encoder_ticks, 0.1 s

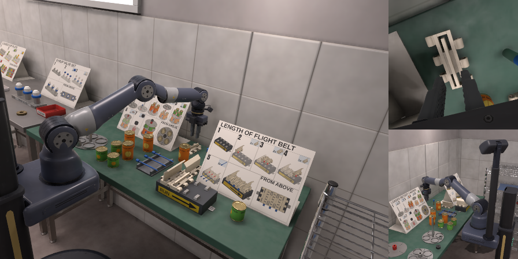R joints 17 71 24 -1 85 -13, 699 -194 98, 0 -1 -100, -6 -100 1, 24. Torso joints 530. Base. Camera -426 -869 693, 79 48 -39, 56 -82 11
2238,2857,2321,2041,3013,1896,24,530,0,0,2048

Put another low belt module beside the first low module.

2238,2872,2339,2046,2979,1890,24,530,0,0,2048
